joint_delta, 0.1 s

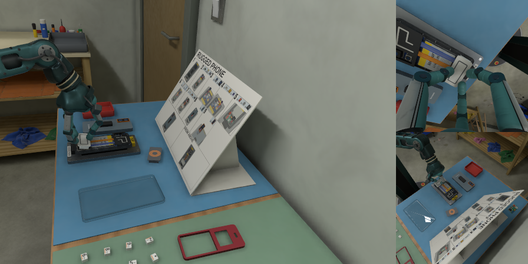R joints -10 -3 98 -19 -63 -147, 411 28 56, -5 2 -100, -94 33 6, 26, tips 0 -27 153, 16 9 150, -16 9 150. Torso joints 813. Base. Camera 178 -693 498, 61 62 -49, 75 -66 9

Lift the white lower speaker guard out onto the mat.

R487479526472519522485t500515494i489494494m511494495 B500500500
